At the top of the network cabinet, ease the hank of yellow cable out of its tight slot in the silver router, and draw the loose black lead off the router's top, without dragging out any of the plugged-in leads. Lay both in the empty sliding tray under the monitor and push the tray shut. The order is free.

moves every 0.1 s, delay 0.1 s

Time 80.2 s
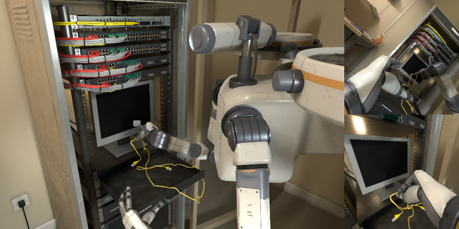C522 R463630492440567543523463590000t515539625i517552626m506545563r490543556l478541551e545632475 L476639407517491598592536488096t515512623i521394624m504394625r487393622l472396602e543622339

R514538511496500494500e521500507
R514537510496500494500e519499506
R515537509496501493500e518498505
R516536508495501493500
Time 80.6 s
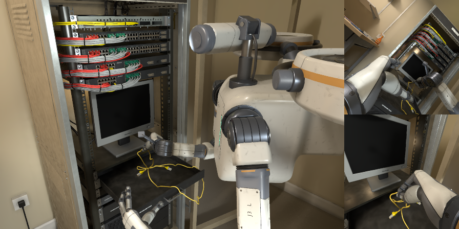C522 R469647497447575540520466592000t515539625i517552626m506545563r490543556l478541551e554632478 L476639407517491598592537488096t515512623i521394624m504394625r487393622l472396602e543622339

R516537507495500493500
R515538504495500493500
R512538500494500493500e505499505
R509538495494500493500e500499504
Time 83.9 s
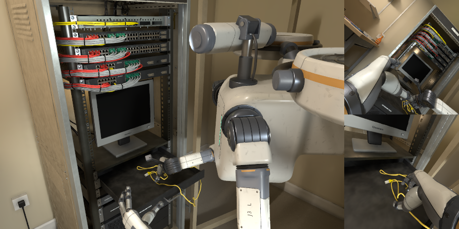C522 R484676494463590524510479597036t515512624i515582625m506544574r490540566l479539560e564630482 L476639407517491598592537488096t515512623i521394624m504394625r487393622l472396602e543622339

R518479496503493505500
R518479496503492506500
R516481496503493506500
R512485497503494505500
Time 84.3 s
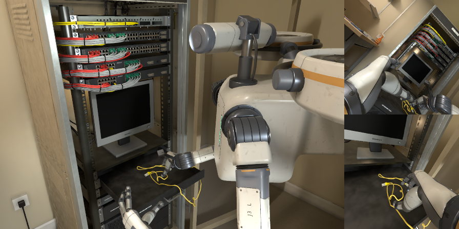C522 R491667493454586522501475597036t515512624i515582625m506544574r490540566l479539560e575625487 L476639407517490598592537488096t515512623i521394624m504394625r487393622l472396602e543622339

R509490497502496504500
R505495498501498502500
hold
hold
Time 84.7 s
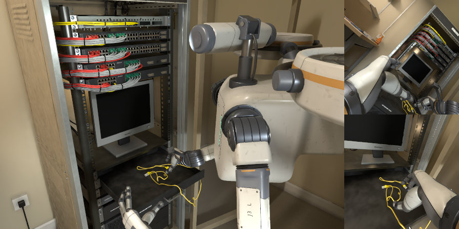C522 R494663491449583522497473596036t515512624i515582625m506544574r490540566l479539560e578622490 L476639407517491598592537488096t515512623i521394624m504394625r487393622l472396602e543622339

R500501500500500500500
R501500500t500501500i500499500
R509501497501497502500t500506500i500494500m500500499r500500499l500500499
R518503494501494504500t500503500i500497500m499500500r499500500l500501500
R528504491502490506500t500508500i501492500m500500499r500500499l500500499
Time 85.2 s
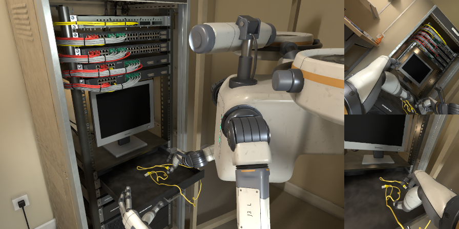C522 R498664490446581520493472596031t515515624i515578625m506544574r490540566l478539559e582620492 L476639407517491598592537488096t515512623i521394624m504394625r487393622l472396602e543622339

R534504489502488508500t500501500i500499500m500500501r500500501l501500500
R538505487502487509500t500506499i500493499m500500499r501500500
R539506487502487509500t500499500i500499500m500500501r500500501
R540509485502487508500t500504500i500495500m500500499r500500499
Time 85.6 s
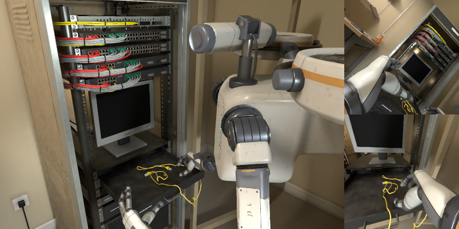C522 R513665485433573511479467592023t515520624i515573625m506543574r490540566l479539559e591608499 L476639407517491598592537488096t515512623i521394624m504394625r487393622l472396602e543622339

R538513483501488507500t500498500i500501500m500500501r499500500e506489506
R531518482501491505500t499500500
R523523482501495502500t500499500r500500501
R517527481
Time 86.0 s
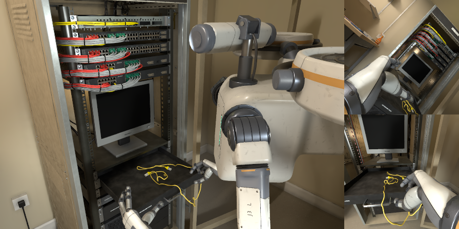C522 R527673477427568503469463588024t515519624i515574625m506543574r490540566l479539559e594607497 L476639407517491598592537488096t515512623i521394624m504394625r487393622l472396602e543622340

R511529482500500498500
R507525486500501497500
R504520489499501497500
R502512494499501498500
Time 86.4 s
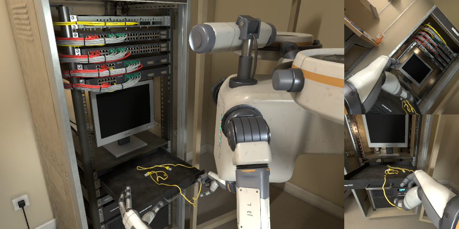C522 R531684471429570503469465588024t515519624i515574625m506543574r490540566l479539559e592613488 L476639407517491598592537488096t515512623i521394624m504394625r487393622l472396602e543622340

hold
hold
hold
R495505497t500503500i500499500
R489511493t500509499i500493499m500500498r500500498l500500498
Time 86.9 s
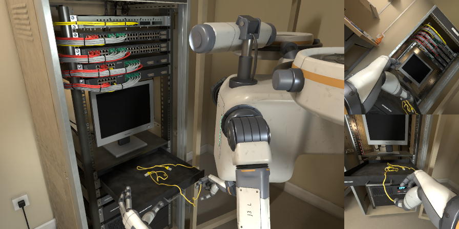C522 R531685471429571503469465588024t515519624i515574625m506543574r490540566l479539559e592614487 L476639407517491598592537488096t515512623i521394624m504394625r487393622l472396602e543622340

R485514491501500500500t500503500i500498500m500500499r500500499l499500500
R485514491t501508499i501492499m500500498r500500498l500500499
R486513493t500500501i500500501m500500501r500500501l500500501
R487513496t500507499i500493499m500500499r500500499l501501499
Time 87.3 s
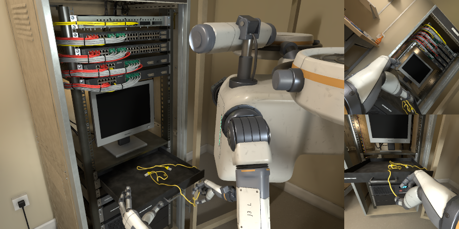C522 R525691467429570504469464588014t516527624i516568624m506543573r490540565l478539559e587619481 L476639407517491598592537488096t515512623i521394624m504394625r487393622l472396602e543622340

R489512498t499500500i499500500m500500501r500500501l500500501
R491510500t499497501i499501501m500500501
R494505500t500495501
hold
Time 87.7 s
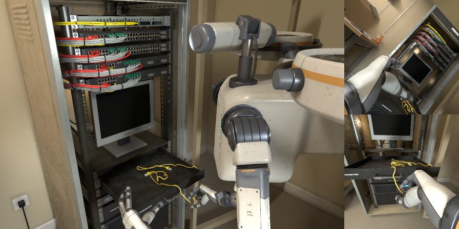C522 R521696466429570504469464588014t515526624i515569625m506543573r490540566l478539559e584622479 L476639407517491598592537488096t515512623i521394624m504394625r487393622l472396602e543622340

R500500500
Rt500506500i500493500
Rt500506500
Rt500506500i501492500
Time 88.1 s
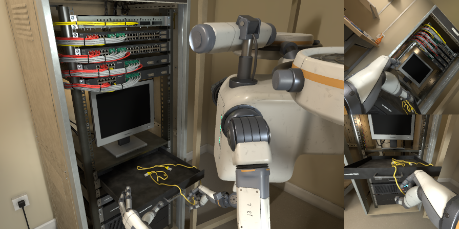C522 R520696466429571504469464588010t515529625i515564626m506543574r490540566l478539559e584622479 L476639407517491598592537488096t515512623i521394624m504394625r487393622l472396602e543622340

Rt500505500i501492500
Rt500504500i501493500
Rt500504500i501492499
Rt500505500i501493499
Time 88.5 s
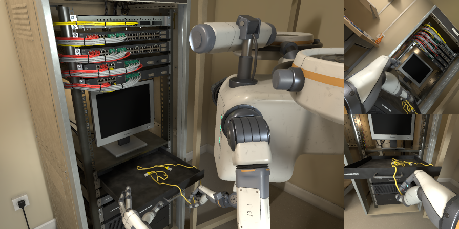C522 R520696466429571504469464588000t515534625i516555626m506543574r490540566l478539559e584622479 L476639407517491598592537488096t515512623i521394624m504394625r487393622l472396602e543622340

Rt500505500i501494499
Rt500506500i501495499
Rt500507500i500495499
Rt500508499i500494498
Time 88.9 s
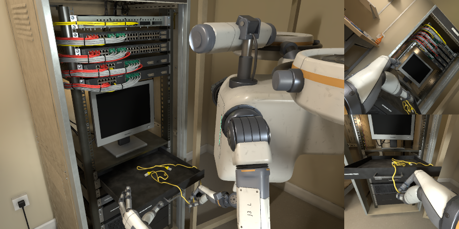C522 R520696466429571504469464588000t514537626i516553626m506543574r490540566l478539559e584622479 L476639407517491598592537488096t515512623i521394624m504394625r487393622l472396602e543622340

Rt501509499
Rt502512496i502490497l501500499
Rt502521492i503481493m500500497r500500497l501500497
Rt503528488i505474488
